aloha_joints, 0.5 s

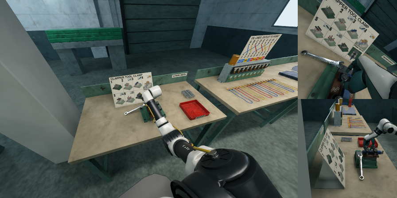R joints 30 17 82 6 -76 18, 587 -381 993, 1 2 -100, 94 -35 1, 15, tips 15 26 125, 15 69 126, 6 43 73, -10 41 64, -22 40 58. Torso joints 456. Base. Camera 64 -50 1568, 65 -41 -65, -53 -85 0
[0.530, 0.294, 1.428, 0.100, -1.331, 0.307, 0.16, 0.015, 0.026, 0.125, 0.015, 0.069, 0.126, 0.006, 0.043, 0.073, -0.010, 0.041, 0.064, -0.022, 0.040, 0.058, 0.456, 0.000, 0.000, 0.000]

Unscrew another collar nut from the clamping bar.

[0.622, 0.103, 1.205, -0.524, -1.513, 1.421, 0.16, 0.015, 0.025, 0.125, 0.015, 0.069, 0.126, 0.007, 0.043, 0.075, -0.010, 0.040, 0.066, -0.021, 0.039, 0.060, 0.456, 0.000, 0.000, 0.000]
